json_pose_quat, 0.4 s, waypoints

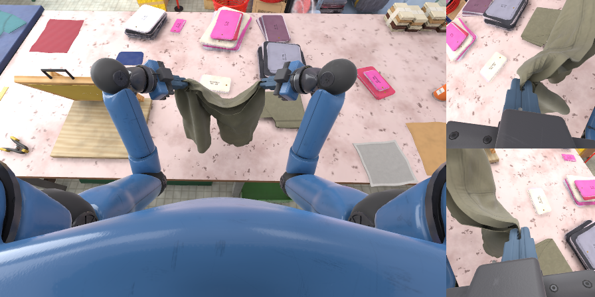R 523 -138 527, 54 51 -66, 84 -33 43, 3. L 524 135 528, 54 -52 -66, -84 -34 -43, 4. Base. Head 0 66. Camera 90 0 984, 41 0 -91, 0 -100 0
{"right": {"position": [0.523, -0.138, 0.527], "rotation": [0.029, -0.707, -0.576, -0.409], "gripper": 0.003}, "left": {"position": [0.524, 0.135, 0.528], "rotation": [0.032, 0.707, -0.575, 0.410], "gripper": 0.004}, "base": [0.000, 0.000, 0.000], "head": [0.001, 1.152]}

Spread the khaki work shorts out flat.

{"right": {"position": [0.528, -0.152, 0.531], "rotation": [0.037, -0.707, -0.571, -0.416], "gripper": 0.002}, "left": {"position": [0.529, 0.149, 0.531], "rotation": [0.036, 0.704, -0.572, 0.419], "gripper": 0.005}}
